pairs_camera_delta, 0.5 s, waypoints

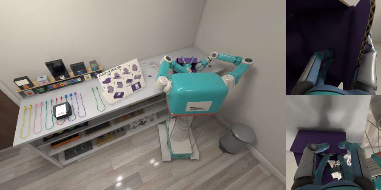R 608 -300 1512, -62 52 59, -54 26 -80, 34, tips 0 -23 123, 25 0 123, 0 24 123, -23 0 123. L 473 -380 1474, -2 -87 49, -71 -34 -62, 82, tips 0 85 117, 11 0 123, 0 -10 123, -75 0 118. Base. Camera 973, 0 -69 -73

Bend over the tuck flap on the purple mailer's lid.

R: position x=+1 y=+7 z=+6 rotation rx=+0.1 ry=+0.7 rz=-0.7 grip=-15 thumb thumb_x=+0 thumb_y=+0 thumb_z=+0 index index_x=+1 index_y=+0 index_z=+0 middle middle_x=+0 middle_y=-9 middle_z=-1 ring ring_x=-1 ring_y=+0 ring_z=+0 | L: position x=-1 y=-1 z=+3 rotation rx=+0.7 ry=-0.2 rz=-0.4 thumb thumb_x=+0 thumb_y=+2 thumb_z=-1 index index_x=+0 index_y=+0 index_z=+0 middle middle_x=+0 middle_y=+0 middle_z=+0 ring ring_x=+1 ring_y=+0 ring_z=+0 | base forward=+0 left=+0 turn_left=+0.0
